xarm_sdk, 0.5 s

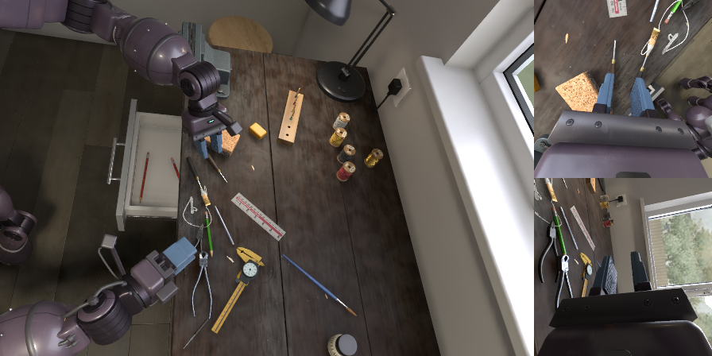R 774 30 904, 54 84 0, 0 0 100, 26. L 753 319 839, 32 -31 -90, -71 -70 -1, 28. Camera 797 -232 1639, 11 54 -83, 95 18 25
right.set_servo_cartesian([774.5, 30.4, 904.4, 90.1, 0.1, 147.4])
right.set_gripper_position(232)
left.set_servo_cartesian([752.6, 318.8, 839.1, -179.4, -26.1, -45.5])
left.set_gripper_position(257)

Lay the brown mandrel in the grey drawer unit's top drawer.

right.set_servo_cartesian([774.5, 30.9, 904.8, 90.1, 0.2, 147.4])
left.set_servo_cartesian([762.5, 332.5, 841.0, -180.1, -32.2, -41.7])
